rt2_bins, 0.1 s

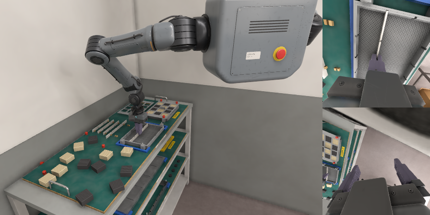R 560 -173 399, 0 0 -100, 0 -100 0, 94. L 329 409 33, 0 1 -100, -57 -82 -1, 2. Base. Camera -725 455 656, 90 -15 -41, -18 -98 -3

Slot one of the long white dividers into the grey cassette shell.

0 128 128 128 128 128 128 0 128 128 128 128 128 128 200 128 128 128
